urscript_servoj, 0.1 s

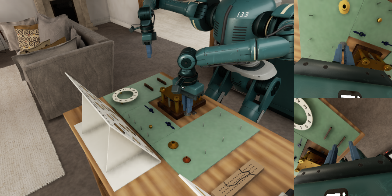R joints 119 65 -112 117 -77 89 -90, 389 -287 169, -1 0 -100, -65 -76 0, 34. L joints 102 30 -108 86 -79 80 -120, 517 146 108, 0 0 -100, 12 -99 0, 9. Torso joints 348. Base. Camera 976 634 621, -42 -72 -56, -82 56 -10
servoj([2.0695, 1.1417, -1.9480, 2.0485, -1.3461, 1.5540, -1.5746]) # right
rq_move(175) # right
servoj([1.7816, 0.5312, -1.8786, 1.5002, -1.3775, 1.3878, -2.1025]) # left
rq_move(235) # left
set_torso([0.348])
set_base([0.000, 0.000, 0.0000])

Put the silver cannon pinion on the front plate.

servoj([1.8237, 0.4811, -1.8394, 1.5816, -1.3470, 1.4208, -2.0022]) # left
rq_move(255) # left
set_base([0.000, 0.000, 0.0002])
